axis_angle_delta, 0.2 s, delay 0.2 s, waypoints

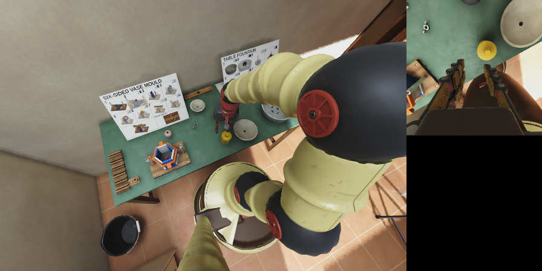R 360 -17 194, 0 2 -100, -35 -94 -2, 40. Camera 31 176 904, 40 -11 -91, -26 -97 0

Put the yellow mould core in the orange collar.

position: 0.4 -4.8 -5.6; rotation: -0.93 -0.04 -0.38 0.7
